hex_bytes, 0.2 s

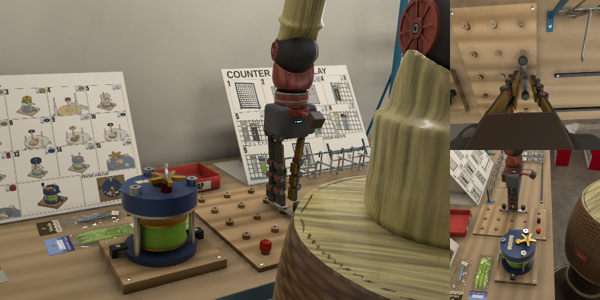R 128 330 853, 0 100 0, 88 0 47, 25. Camera 385, 1 28 96, 100 -2 0

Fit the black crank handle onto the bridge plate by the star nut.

7F17F78638017FE7F2CFB
